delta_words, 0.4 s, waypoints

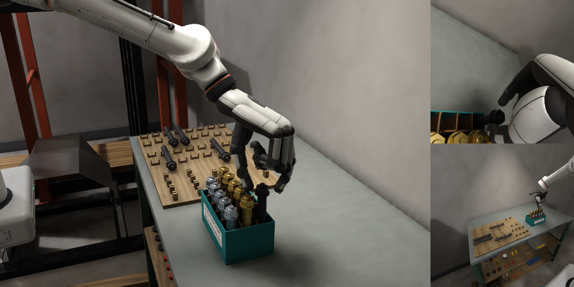R 87 390 699, -2 98 -22, 98 -3 -20, 22, tips 21 36 177, 21 97 178, 9 61 103, -14 58 92, -31 56 82. Base. Camera 553, -1 40 92, 100 3 0

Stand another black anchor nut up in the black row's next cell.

R left 2 up 38 away 12 tipaway 0 open 1t500500500i500499500m500500502r500499502l501499502 B500500500
